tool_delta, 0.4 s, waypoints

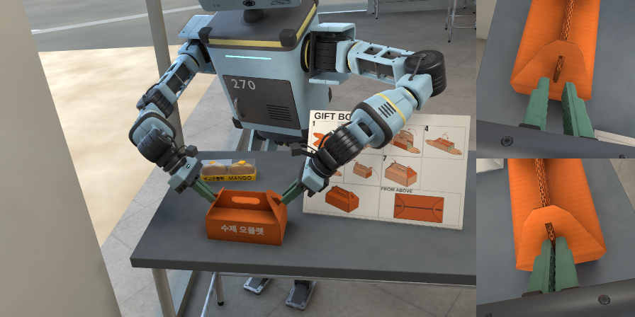R -129 627 955, 66 74 -16, -24 0 -97, 3. L 75 612 905, -65 75 17, 24 0 97, 16. Base. Camera 732, -4 47 88, 100 9 0

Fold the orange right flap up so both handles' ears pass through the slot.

R500500499500499500519 L500500499500500500506 B500500500
